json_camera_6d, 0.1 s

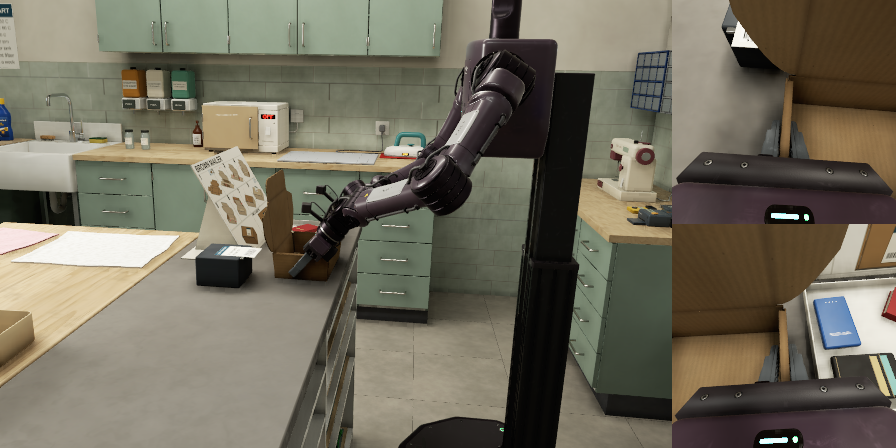R -77 62 1679, -67 68 29, 13 -27 95, 13. L -103 117 1479, -66 71 26, 14 -22 97, 12. Base. Camera 517, 2 -97 -26
{"right": {"position": [-0.077, 0.062, 1.679], "rotation": [-0.731, -0.676, -0.092, 0.133, -0.273, 0.953], "gripper": 0.013}, "left": {"position": [-0.103, 0.117, 1.479], "rotation": [-0.739, -0.672, -0.044, 0.141, -0.218, 0.966], "gripper": 0.012}, "base": [0.000, 0.000, 0.000]}

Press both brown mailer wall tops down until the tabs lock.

{"right": {"position": [-0.075, 0.071, 1.685], "rotation": [-0.730, -0.670, -0.135, 0.133, -0.333, 0.933], "gripper": 0.019}, "left": {"position": [-0.103, 0.128, 1.479], "rotation": [-0.718, -0.695, -0.019, 0.130, -0.161, 0.978], "gripper": 0.018}, "base": [0.000, 0.000, 0.000]}
